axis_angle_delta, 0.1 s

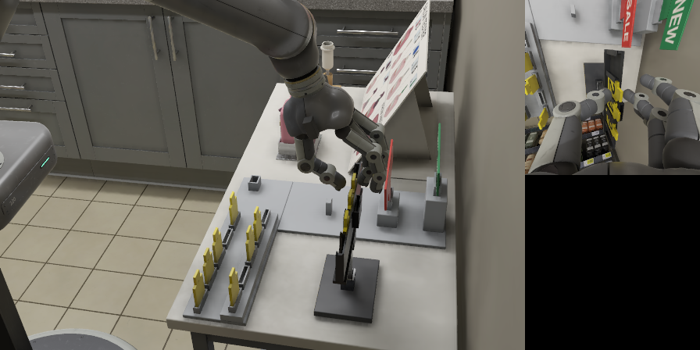R 747 53 213, 33 1 -94, 94 -4 33, 18, tips 0 -13 175, 30 54 178, 0 29 181, -30 54 178. Base. Camera 813 -834 835, -19 80 -57, 98 19 -6

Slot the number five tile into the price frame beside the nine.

gripper: 2.0; thumb: 0.0 0.2 -0.1; index: 0.0 0.1 0.0; middle: 0.0 0.3 -0.1; ring: 0.0 0.0 0.0
base: 0.0 0.0 0.0
